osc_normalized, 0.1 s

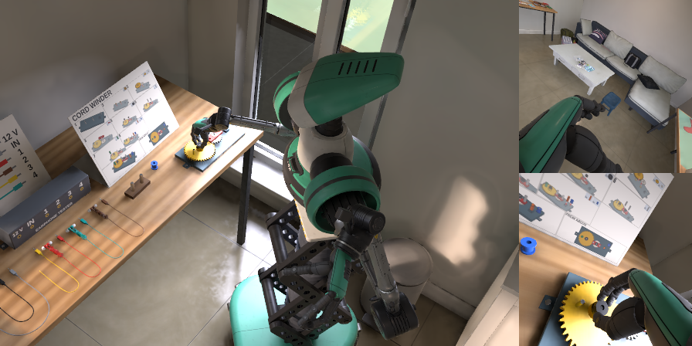R 307 -511 63, 2 0 -100, 51 -86 1, 17, tips 18 33 124, 25 64 126, 6 65 125, -10 42 56, -22 41 51. L 223 503 568, 85 -1 -53, 8 -98 15, 96, tips 15 12 123, 21 -106 124, 4 -106 125, -13 -107 122, -28 -104 102. Base. Camera 497 1119 1613, -18 -67 -72, -98 18 8

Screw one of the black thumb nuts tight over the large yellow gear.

[-0.001, -0.001, -0.005, 0.005, 0.007, -0.301, 0.96, 0.000, 0.000, 0.000, 0.000, 0.000, 0.000, 0.000, 0.000, 0.000, 0.000, 0.000, 0.000, 0.000, 0.000, 0.000, 0.000, 0.000, 0.000, 0.000, 0.000, 0.000, -1.00, 0.000, 0.000, 0.000, 0.000, 0.000, 0.000, 0.000, 0.000, 0.000, 0.000, 0.000, 0.000, 0.000, 0.000, 0.000, 0.000, 0.000, 0.000]
